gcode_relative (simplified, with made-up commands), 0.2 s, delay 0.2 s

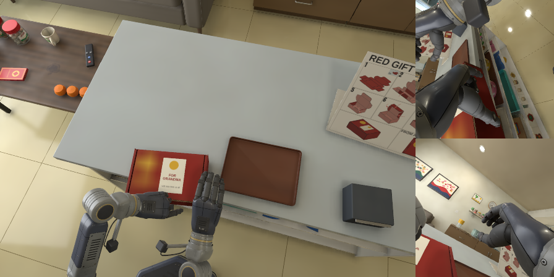R 493 15 171, 89 22 -39, 38 10 92, 24, tips 15 38 124, 21 77 125, 4 78 125, -12 78 121, -27 80 109. L 381 124 53, 20 7 -98, -36 93 -1, 72, tips 15 13 123, 15 -105 124, 6 -44 74, -10 -40 66, -22 -39 60. Base. Camera 331 -102 952, 34 20 -92, 42 -90 -4

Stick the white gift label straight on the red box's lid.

T1 G91 G1 X0.0 Y0.0 Z0.0 A0.0 B0.0 C0.0 S24.5
T2 G91 G1 X17.2 Y7.0 Z0.6 A0.0 B0.1 C-0.5 S71.8
